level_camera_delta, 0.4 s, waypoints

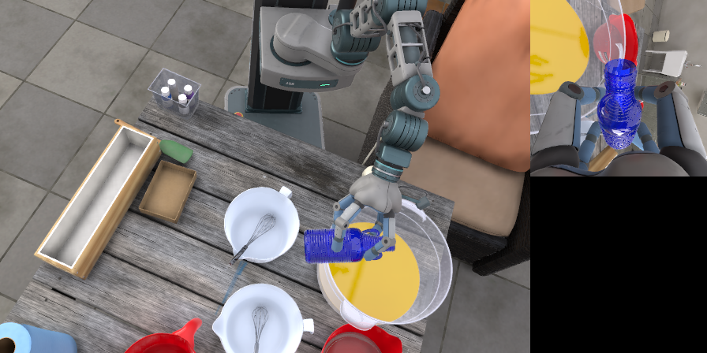R 267 882 255, -27 65 -71, -80 -57 -22, 77, tips 0 -37 156, 40 0 157, 0 59 158, -56 0 157. Camera 1909, 7 91 42, 100 -8 0

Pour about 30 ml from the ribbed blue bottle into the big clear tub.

R498512501500500518485t500522492i465497484m502461490r538496490
